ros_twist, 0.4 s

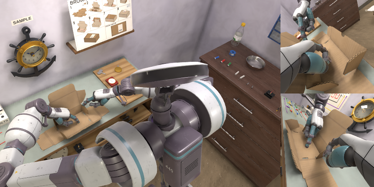R 611 -59 56, 21 26 -94, 62 71 33, 0, tips 45 95 117, 37 133 151, 7 50 80. L 625 157 11, 0 -2 -100, 7 100 -2, 0, tips 45 -96 117, 41 -139 149, 8 -50 80. Base. Camera -292 508 1367, 47 -49 -74, -63 -77 11

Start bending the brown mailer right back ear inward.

right_twist: {linear: {x: -0.046, y: -0.126, z: 0.037}, angular: {x: 0.00, y: 0.00, z: 0.17}}
right_gripper: {position: 0.000}
right_thumb: {thumb_x: 0.000, thumb_y: 0.000, thumb_z: 0.000}
right_index: {index_x: -0.013, index_y: -0.011, index_z: 0.005}
right_middle: {middle_x: 0.000, middle_y: 0.000, middle_z: 0.000}
left_twist: {linear: {x: 0.000, y: -0.001, z: -0.003}, angular: {x: 0.00, y: 0.00, z: 0.00}}
left_gripper: {position: 0.000}
left_thumb: {thumb_x: 0.000, thumb_y: 0.000, thumb_z: 0.000}
left_index: {index_x: 0.001, index_y: 0.007, index_z: 0.002}
left_middle: {middle_x: 0.000, middle_y: 0.000, middle_z: 0.000}
cmd_vel: {linear: {x: -0.001, y: 0.000}, angular: {z: 0.003}}
